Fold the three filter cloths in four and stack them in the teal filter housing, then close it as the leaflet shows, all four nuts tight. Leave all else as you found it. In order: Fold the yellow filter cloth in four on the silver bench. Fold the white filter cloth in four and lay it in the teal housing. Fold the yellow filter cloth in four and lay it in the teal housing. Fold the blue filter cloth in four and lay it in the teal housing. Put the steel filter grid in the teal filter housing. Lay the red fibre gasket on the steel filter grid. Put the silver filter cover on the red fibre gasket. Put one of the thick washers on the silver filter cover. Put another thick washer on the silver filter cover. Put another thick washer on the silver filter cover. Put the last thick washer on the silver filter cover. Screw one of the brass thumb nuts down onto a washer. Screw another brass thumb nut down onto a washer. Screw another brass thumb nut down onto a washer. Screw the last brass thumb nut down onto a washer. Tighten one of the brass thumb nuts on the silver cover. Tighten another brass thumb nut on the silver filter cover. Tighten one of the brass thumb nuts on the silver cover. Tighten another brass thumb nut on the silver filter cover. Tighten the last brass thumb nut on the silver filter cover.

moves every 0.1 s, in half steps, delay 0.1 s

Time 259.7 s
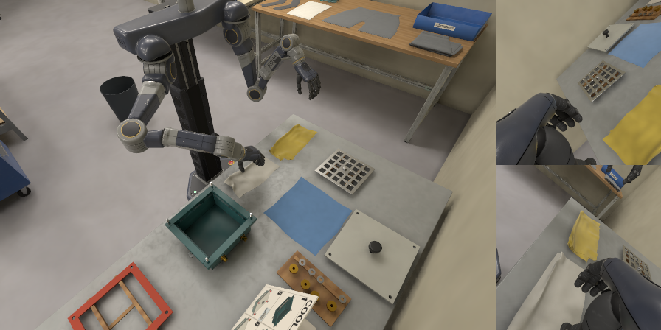C550 R491710425500600500575500566055t515512625i521582625m504582626r488582622l473584609e398646409 L559680505508599488442514580055t515488624i521418626m504418626r487417622l473416609e504697544

R504554504498492500500 L523498527
R502534504500496500500 L513500518
R500514504
hold
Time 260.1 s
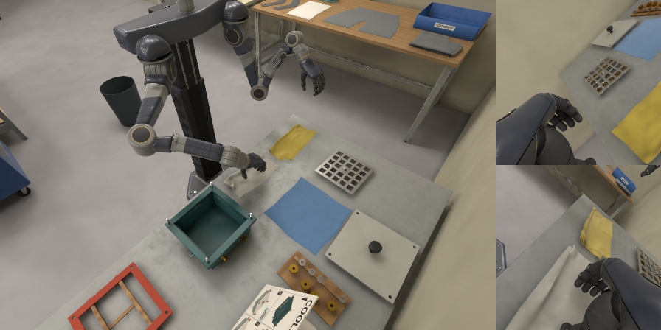C550 R492722426500600500569500572055t515512625i521582625m504582626r488582622l473584609e402652410 L566680512508599488442514580055t515488624i521418626m504418626r487417622l473416609e507696545

hold
R498498500
R498498500 L500498502
R498498498
hold
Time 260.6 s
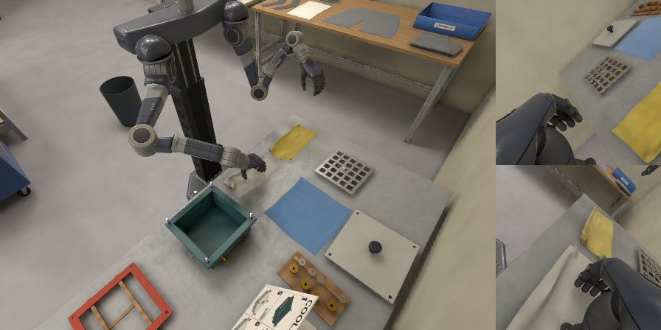C550 R492723426500600500569500572055t515512625i521582625m504582626r488582622l473584609e402652411 L566680512508599488442514580055t515488624i521418626m504418626r487417622l473416609e507696545

R498498500
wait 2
R498500502
R500510504
R500520504
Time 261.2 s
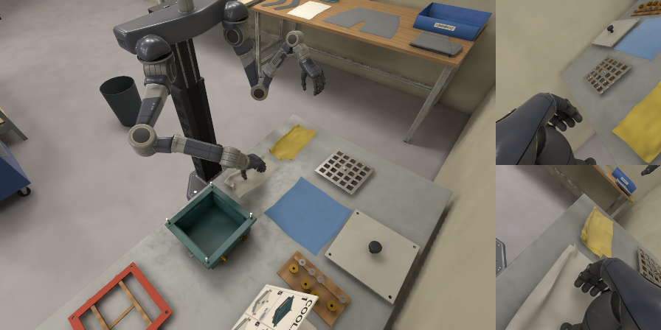C550 R492723426500600500569500572055t515512625i521582625m504582626r488582622l473584609e402652411 L566680513508599488442514580055t515488624i521418626m504418626r487417622l473416609e508696545

R500524506
R500524506
R500516504
hold
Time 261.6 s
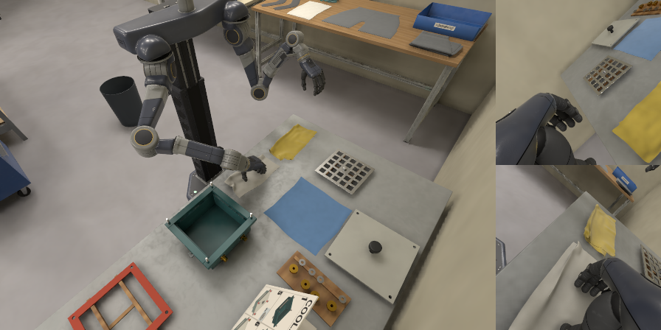C550 R492726427500600500569500572056t515511625i521582625m504581625r488582622l473584609e403654411 L566680513508599488442514580055t515488624i521418626m504418626r487417622l473416609e508696545

R498512500
R498510500t500502500m500502500
R498508500
Rt499503500
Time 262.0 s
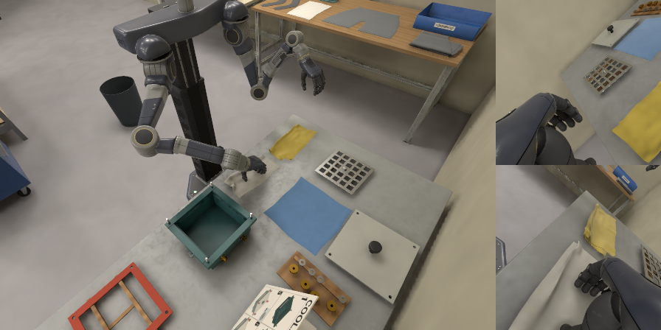C550 R493726427500600500569500572056t515510624i521581625m504581625r488582622l473584609e403654411 L566680513508599488442514580055t515488624i521418626m504418626r487417622l473416609e507696545

Ri500501500m501502501
hold
R498508502
Rt499503500
hold
Rt499506500i500495501m500496501r500495500l500494500
Ri500495500
R498506502t500505500i500495500m499495500r500495500l500494500
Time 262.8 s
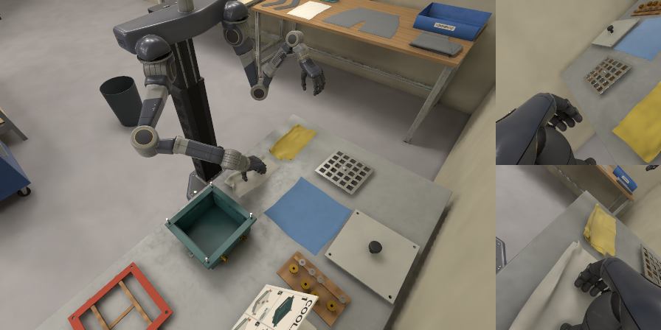C550 R492726427500600500569500572056t515511624i521582625m505582625r488582622l473584609e403654411 L566680513508599488442514580055t515488624i521418626m504418626r487417622l473416609e508696545

Rt500505500i500495500m499495500r500495500l500494500
Ri500495500m500495500r500495500l500494500
Ri500495500m500495500r500495500l500494500
Rt501505500i500494500m500495500r500495500l500495500
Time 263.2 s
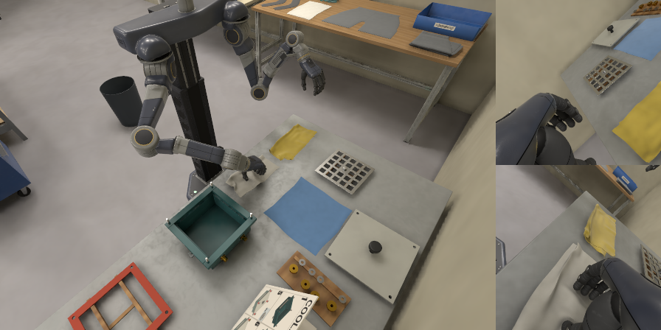C550 R493726427500600500569500572045t514515624i521575626m504575625r488574622l473574609e403655411 L566680513508599488442514580055t515488624i521418626m504418626r487417622l473416609e508696545

Rt501505500i500494500m500495500r500495500l500495500
Rt501505500i500494500m500495500r500495500l500495500
Rt500506500i500494500m500495500r500495500l500495500
Rt500506500i500494500m500495500r500495500l500495500
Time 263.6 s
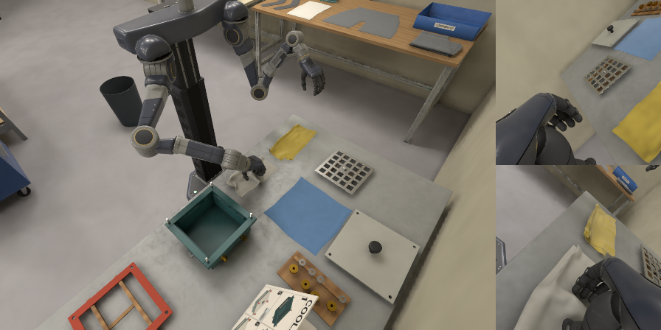C550 R493726427500600500569500572036t515518624i521569626m504569625r488568622l472568609e403654411 L566680513508599488442514580055t515488624i521418626m504418626r487417622l473416609e508696545

Rt500506500i500494500m500495500r500495500l500495500
Rt501506500i500494500m500495500r500495500l500496500
R498506502t501506500i500494500m500495500r500495500l500495500
Rt501507500i500494500m500495500r500495500l500495500
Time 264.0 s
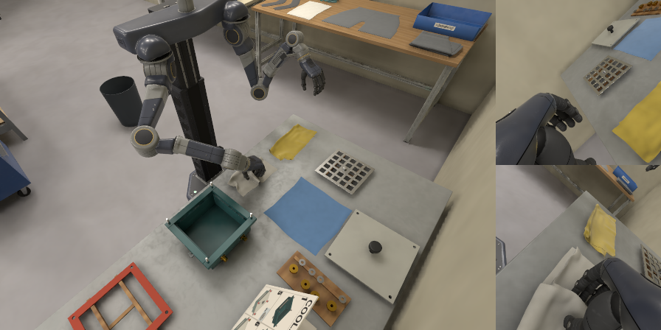C550 R492726427500600500569500572024t514523625i521562626m504562625r488561622l472561609e403654411 L566680513508599488442514580055t515488624i521418626m504418626r487417622l473416609e508696545

Rt500507500i500493500m500495500r500495500l500495500
Rt500507500i500493500m500495500r500495500l500495500
Rt500507500i500493499m500495500r500495500l500495500
Rt500507500i500492498m500495500r500494500l500495500
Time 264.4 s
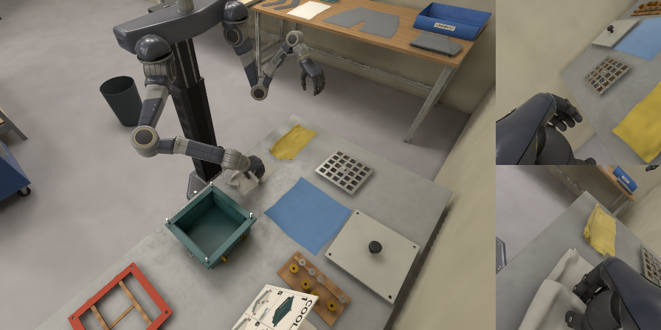C550 R493726427500600500569500572011t515529625i521554626m504556625r488555622l472555609e403654411 L566680513508599488442514580055t515488624i521418626m504418626r487417622l473416609e508696545

Rt500508499m500495500r500494500l501495500
R498506502t500503499m500495500r500495500
Rt501506499i500498500m500499500
Rt501514496i499494497m500498498
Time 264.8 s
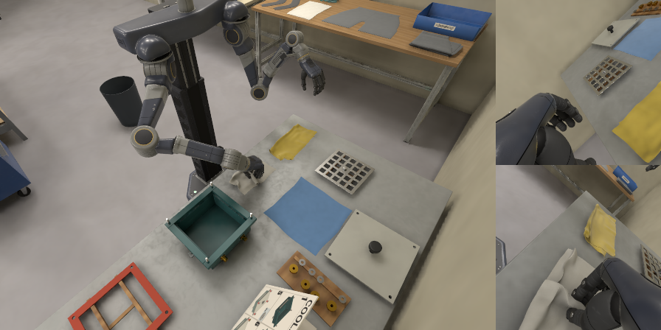C550 R492726427500600500569500572002t514533625i521549625m504550626r488548622l473549609e403654411 L566680513508599488442514580055t515488624i521418626m504418626r487417622l473416609e508696545

Rt502522493i499490496m501497497
Rt503526490i498487494m501495497
hold
Rt503524491
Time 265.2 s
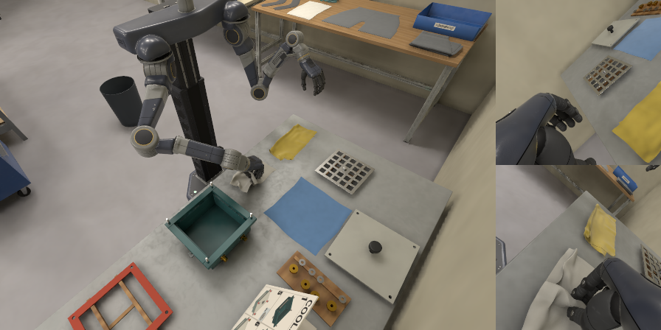C550 R492726427500600500569500572000t515536625i521550625m504551625r488547622l473549609e403654411 L566680513508599488442514580055t515488624i521418626m504418626r487417622l473416609e508696545

hold
hold
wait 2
R498498502
R498490502
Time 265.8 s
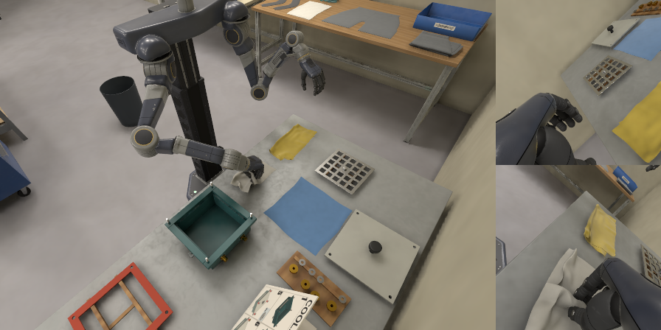C550 R492726427500600500569500572000t513536624i518551625m504551625r488547622l473549609e403655411 L566680513508599488442514580055t515488624i521418626m504418626r487417622l473416609e508696545

R500478502
R500466502
R498458502
R498456502e496476492 L498500502
